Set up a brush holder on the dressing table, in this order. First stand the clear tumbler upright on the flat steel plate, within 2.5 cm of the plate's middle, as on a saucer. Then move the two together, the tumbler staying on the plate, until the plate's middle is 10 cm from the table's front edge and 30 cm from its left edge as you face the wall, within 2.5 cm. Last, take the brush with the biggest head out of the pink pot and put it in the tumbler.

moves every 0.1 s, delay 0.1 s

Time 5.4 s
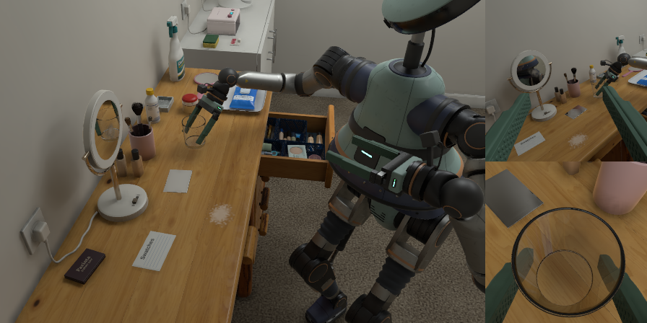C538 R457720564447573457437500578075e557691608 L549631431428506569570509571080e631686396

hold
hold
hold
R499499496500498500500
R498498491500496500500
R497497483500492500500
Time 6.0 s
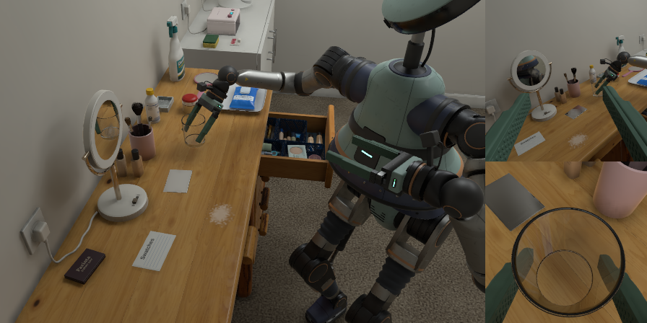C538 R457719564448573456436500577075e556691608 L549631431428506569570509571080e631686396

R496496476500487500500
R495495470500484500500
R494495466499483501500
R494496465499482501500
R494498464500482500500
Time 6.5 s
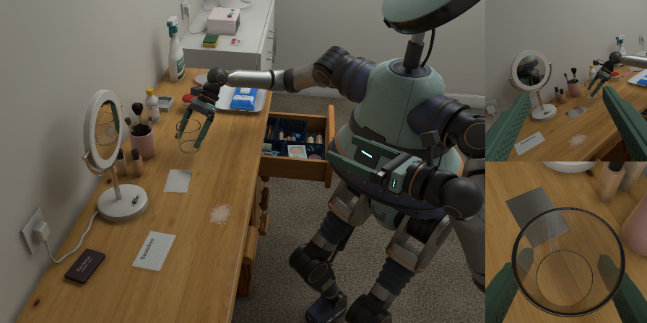C538 R455717550459573446420500560075e545687608 L549631431428506569570509571080e631686396

R494500465500482500500
R495501466499482500500
R495502465499482500500
R495504465500482501500
R495505468500483501500
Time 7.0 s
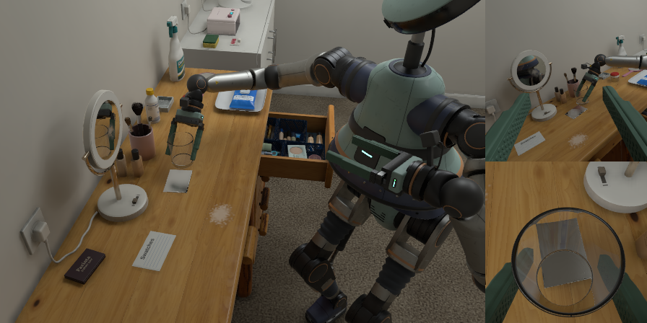C538 R451718532480574435405501530075e528681602 L549631431428507569570509571080e631686396

R497504473499486500500
R498502480499490500500
R498501487500494501500
R499500495500497501500
R500499498
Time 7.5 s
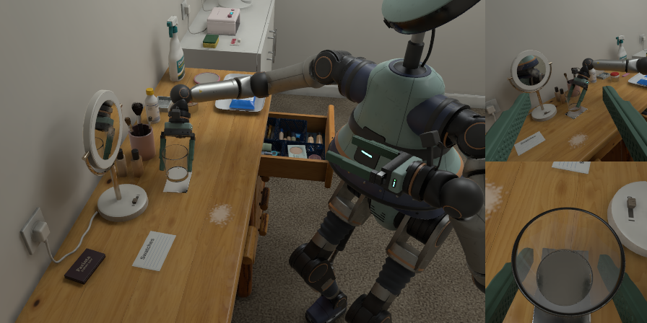C538 R449720520494573432400500509075e517683590 L549631431428507569570509571080e631686396

hold
hold
R500504504
R500509507
R500511506
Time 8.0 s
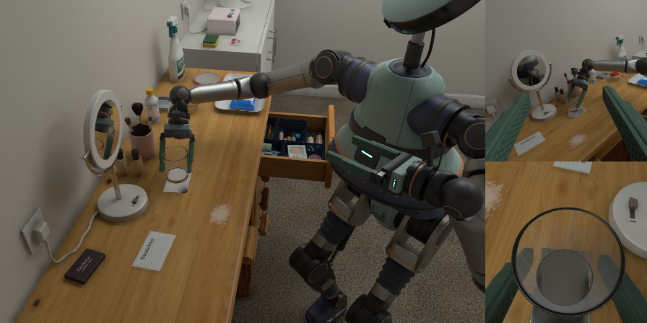C538 R449722521495573432400500508075e517683590 L549631431428506569570509571080e631686396

R500511503500499500500
R500510502
R500508501
hold
hold
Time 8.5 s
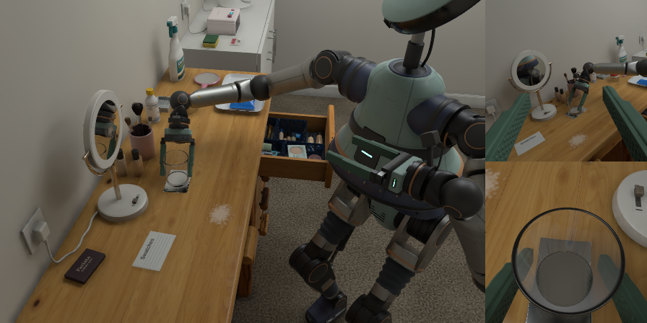C538 R449726522495573432400500507075e518685589 L549631431428506569570509571080e631686396

hold
R501503500500500500510
hold
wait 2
R500500501
R500501505501500500500
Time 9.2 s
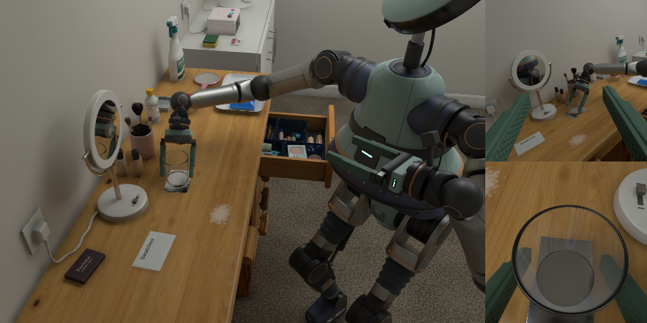C538 R449727522495573432400500507080e518685589 L549631431428506569570509571080e631686396

R500502511502500500500
R501504520503500500500
R502506528504500500500e506497510
R502507529503500499500e506496510
R501508526502500499468e506496509
